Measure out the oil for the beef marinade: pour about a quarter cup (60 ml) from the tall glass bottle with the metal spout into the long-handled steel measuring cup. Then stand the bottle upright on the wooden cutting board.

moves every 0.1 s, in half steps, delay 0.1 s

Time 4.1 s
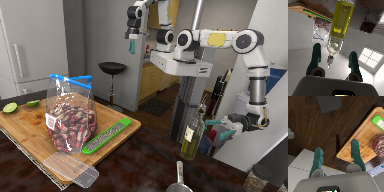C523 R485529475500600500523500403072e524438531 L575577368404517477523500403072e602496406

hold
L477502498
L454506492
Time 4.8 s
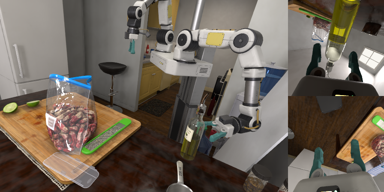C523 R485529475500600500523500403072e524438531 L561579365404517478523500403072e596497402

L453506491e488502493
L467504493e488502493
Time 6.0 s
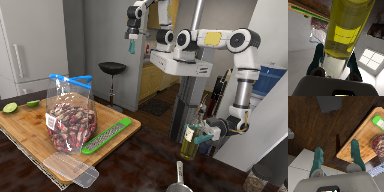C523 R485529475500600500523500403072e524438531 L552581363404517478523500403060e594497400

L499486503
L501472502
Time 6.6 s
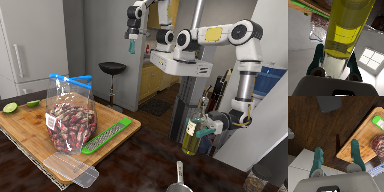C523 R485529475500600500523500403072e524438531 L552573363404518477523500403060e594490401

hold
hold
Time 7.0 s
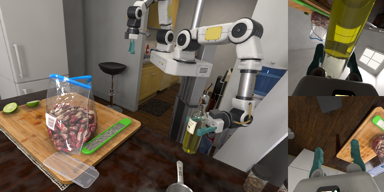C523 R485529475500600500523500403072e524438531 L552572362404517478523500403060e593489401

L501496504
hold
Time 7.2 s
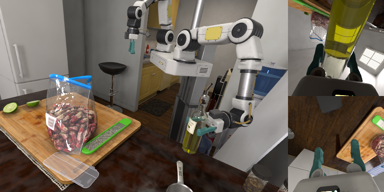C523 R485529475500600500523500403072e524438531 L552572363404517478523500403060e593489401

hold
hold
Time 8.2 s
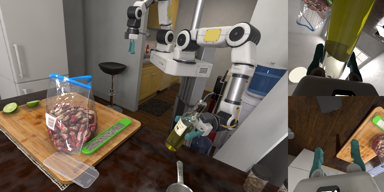C523 R485529475500600500523500403072e525438531 L537571356406504465534534412060e591494399

L438498476531482518500
L437500474533482517500
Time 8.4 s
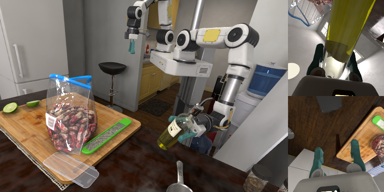C523 R485529475500600500523500403072e525438531 L531571353408502460536545419060e589495398

L438504476533482517500
L438506476534482516500e484522491
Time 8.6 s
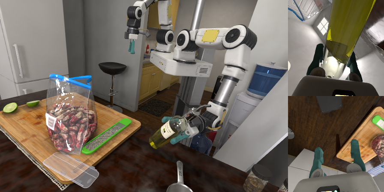C523 R485529475500600500523500403072e525438531 L525572350411501455538556427060e587497397

L440508478536484514500
L441508477536486514500
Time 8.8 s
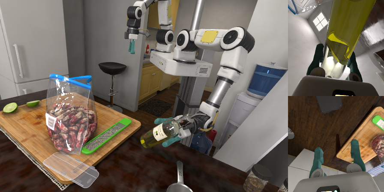C523 R485529475500600500523500403072e525438531 L518573347413502450539566436060e585499396

L442510478536488514500
L442510478536488514500
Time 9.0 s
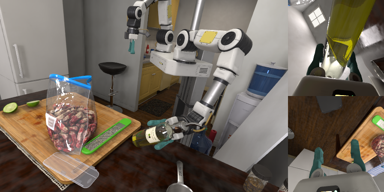C523 R485529475500600500523500403072e525438531 L512574345415504447537576446060e583501395

L450508483532490512500
L461506488527492508500
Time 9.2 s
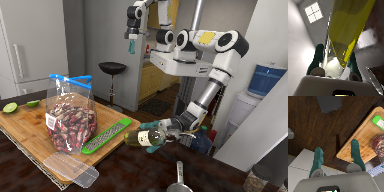C523 R485529475500600500523500403072e525438531 L507576342417506444535583457060e580503394

L479502494515496504500
hold
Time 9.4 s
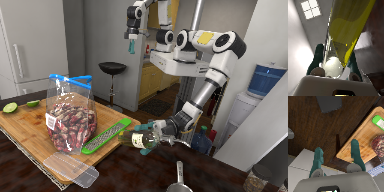C523 R485529475500600500523500403072e525438531 L504576341418508443535586463060e579503394

hold
hold
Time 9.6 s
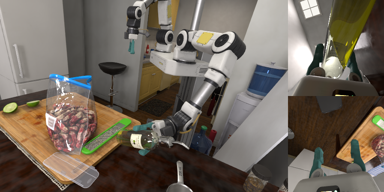C523 R485529475500600500523500403072e525438531 L504576341418508443535586463060e578503393

hold
L498504508511500509500
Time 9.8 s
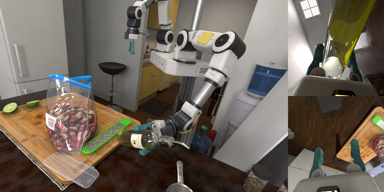C523 R485529475500600500523500403072e525438531 L504576341418508443535586463060e578503393

L496514512519500518500
L494522513526500524500
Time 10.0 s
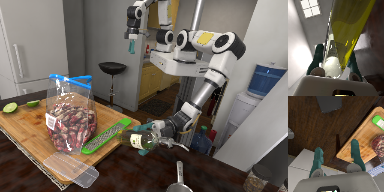C523 R485529475500600500523500403072e525438531 L504578342418507444529590469060e578505393

L494524513527500526500
L495524511528500527500
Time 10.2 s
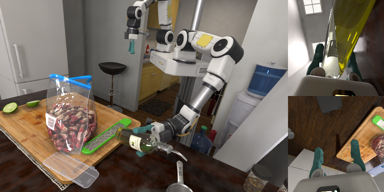C523 R485529475500600500523500403072e525438531 L503580343417506444523594475060e578507393

L497524509529500526500
L501514504529500526500
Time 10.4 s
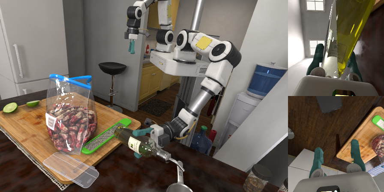C523 R485529475500600500523500403072e525438531 L502583343417503445514598485060e578511394

L504502502528500527500e503524505
L506482498528500527500
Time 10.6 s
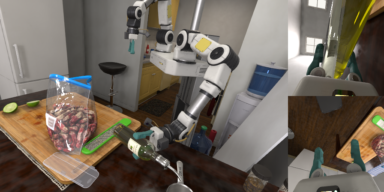C523 R485529475500600500523500403072e525438531 L502585344416501445505600495060e577514394

L508466497528500527500
L512452492527500526500
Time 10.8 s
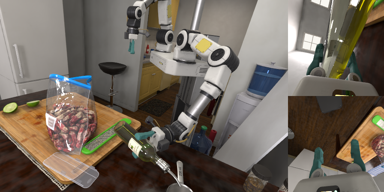C523 R485529475500600500523500403072e524438531 L503582343416498445493599507060e579515395

L514444488527500526500
L517440486528500527500e524472503
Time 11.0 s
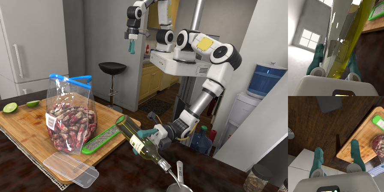C523 R485529475500600500523500403072e524438531 L504577342417496445484597517060e581512395

L518442483528500527500e522474504
L521444481528500527500e523476506
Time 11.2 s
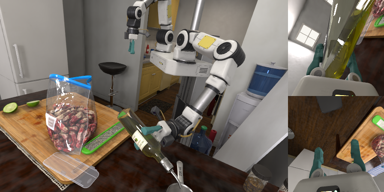C523 R485529475500600500523500403072e524438531 L506572340417494444475593527060e583509395

L524446479527500526500
L527448475528500527500
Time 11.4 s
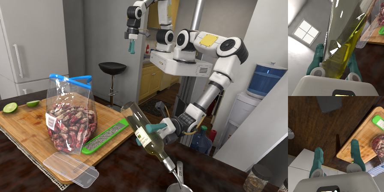C523 R485529475500600500523500403072e524438531 L507568338418492444469589534060e584507396

L528450474527500526500
L531454470528500527500
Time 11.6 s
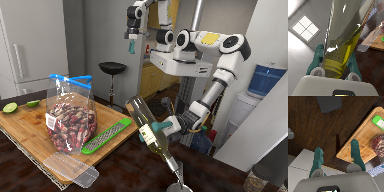C523 R485529475500600500523500403072e524438531 L511562335419490443459580544060e587503396

L532456469528500527500
L532460469525500527500
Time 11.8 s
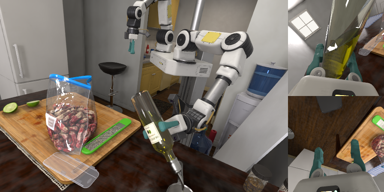C523 R485529475500600500523500403072e524438531 L513559332419489442453573550060e588502397

L533464471523498523500
L528472474521498520500
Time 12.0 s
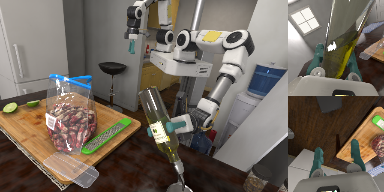C523 R485529475500600500523500403072e524438531 L517555328421486440446562557060e589500398

L521478481517500515500
L512486489
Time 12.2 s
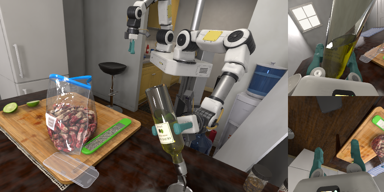C523 R485529475500600500523500403072e524438531 L519553326422486439443556560060e590500398

L506492498502500503500
hold
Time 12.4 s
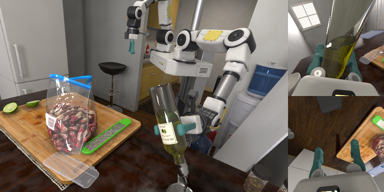C523 R485529475500600500523500403072e524438531 L520552325422486439442553562060e590499398

hold
hold
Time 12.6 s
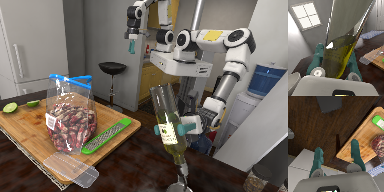C523 R485529475500600500523500403072e525438531 L520552325422485439442553562060e590499398

hold
hold
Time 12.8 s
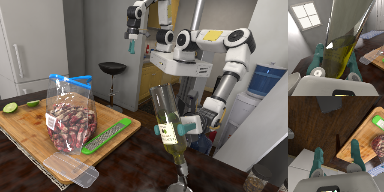C523 R485529475500600500523500403072e525438531 L520552325422485439442553562060e590499398

hold
hold
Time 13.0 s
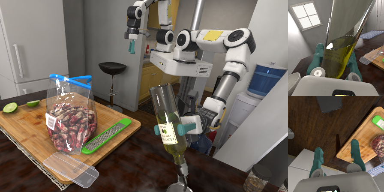C523 R485529475500600500523500403072e525438531 L520552325422485439442553562060e590499398

hold
hold
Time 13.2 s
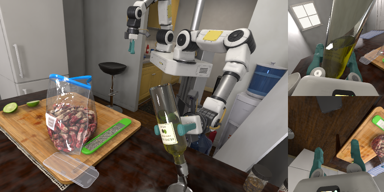C523 R485529475500600500523500403072e525438531 L520552325422485439442553562060e590499398

hold
hold
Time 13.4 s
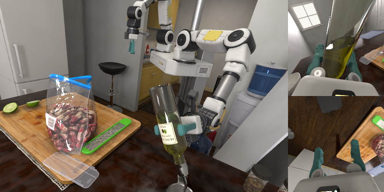C523 R485529475500600500523500403072e525438531 L520552325422485439442553562060e590499398

hold
hold
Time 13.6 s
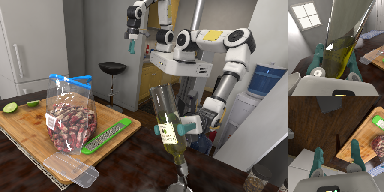C523 R485529475500600500523500403072e525438531 L520552325422485439442553562060e590499398

hold
hold
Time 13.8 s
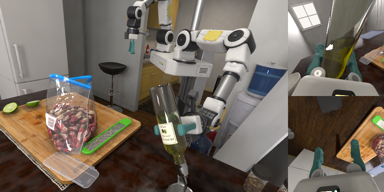C523 R485529475500600500523500403072e525438531 L520552325422485439442553562060e590499398

hold
hold
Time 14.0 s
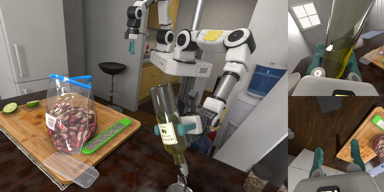C523 R485529475500600500523500403072e525438531 L520552325422485439442553562060e590499398

hold
hold
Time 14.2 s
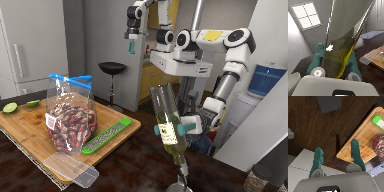C523 R485529475500600500523500403072e524438531 L520552325422485439442553562060e590499398

hold
hold
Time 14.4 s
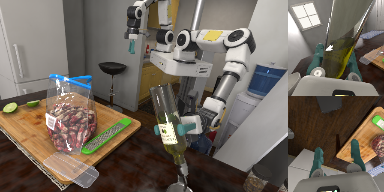C523 R485529475500600500523500403072e524438531 L520552325422485439442553562060e590499398

hold
hold
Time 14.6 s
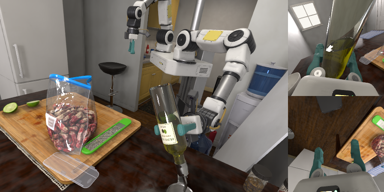C523 R485529475500600500523500403072e525438531 L520552325422485439442553562060e590499398

hold
hold
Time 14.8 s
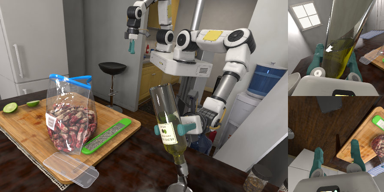C523 R485529475500600500523500403072e524438531 L520552325422485439442553562060e590499398

hold
hold
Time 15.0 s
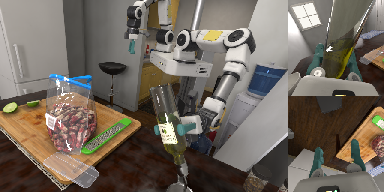C523 R485529475500600500523500403072e524438531 L520552325422485439442553562060e590499398

hold
hold
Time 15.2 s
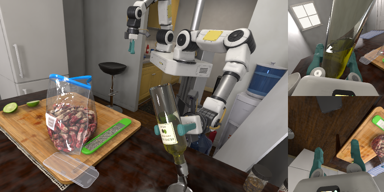C523 R485529475500600500523500403072e524438531 L520552325422485439442553562060e590499398

hold
hold
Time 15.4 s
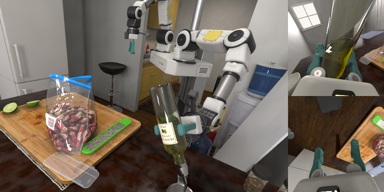C523 R485529475500600500523500403072e524438531 L520552325422485439442553562060e590499398

hold
hold
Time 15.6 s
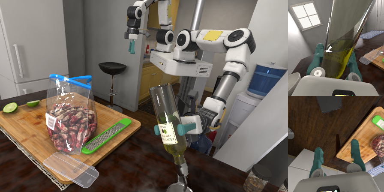C523 R485529475500600500523500403072e525438531 L520552325422485439442553562060e590499398

hold
hold
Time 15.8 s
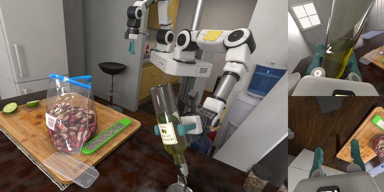C523 R485529475500600500523500403072e525438531 L520552325422485439442553562060e590499398

hold
hold
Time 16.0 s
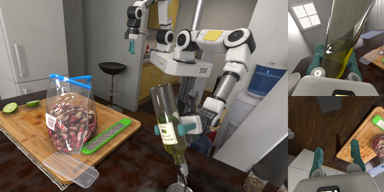C523 R485529475500600500523500403072e524438531 L520552325422485439442553562060e590499398

hold
hold
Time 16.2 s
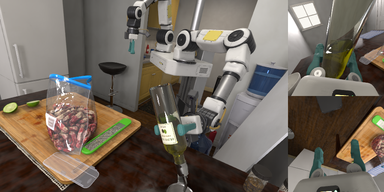C523 R485529475500600500523500403072e525438531 L520552325422485439442553562060e590499398

hold
hold
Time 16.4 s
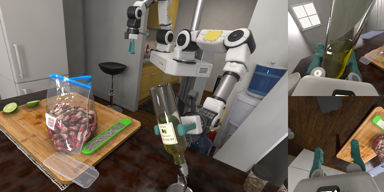C523 R485529475500600500523500403072e524438531 L520552325422485439442553562060e590499398

hold
hold
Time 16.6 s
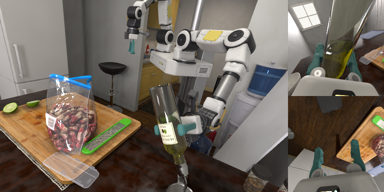C523 R485529475500600500523500403072e525438531 L520552325422485439442553562060e590499398

hold
hold
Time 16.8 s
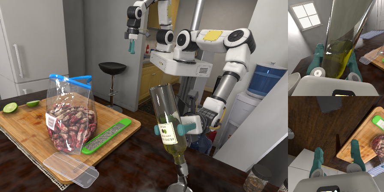C523 R485529475500600500523500403072e524438531 L520552325422485439442553562060e590499398

hold
hold
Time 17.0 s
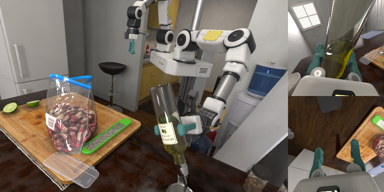C523 R485529475500600500523500403072e524438531 L520552325422485439442553562060e590499398

hold
hold
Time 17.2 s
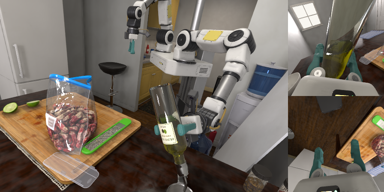C523 R485529475500600500523500403072e524438531 L520552325422485439442553562060e590499398

hold
hold
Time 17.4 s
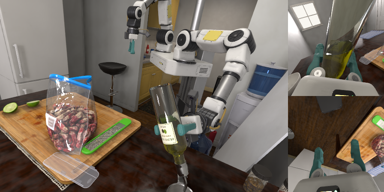C523 R485529475500600500523500403072e525438531 L520552325422485439442553562060e590499398

hold
hold
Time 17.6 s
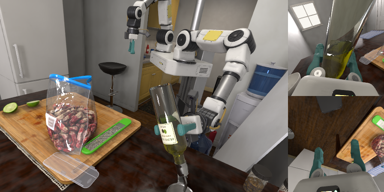C523 R485529475500600500523500403072e525438531 L520552325422485439442553562060e590499398

hold
hold
